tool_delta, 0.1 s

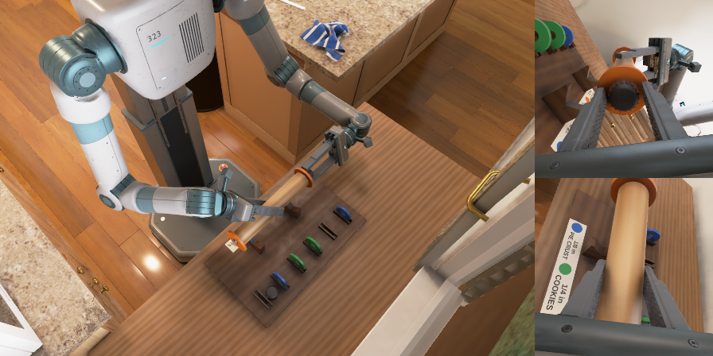R 11 1093 512, 72 65 24, 64 -47 -61, 49. L 122 1089 629, -70 0 -72, -25 -94 24, 50. Base. Camera 1248, -1 87 49, 100 1 0

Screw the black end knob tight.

R501500499500500500490 L500500499500500429500 B500500500
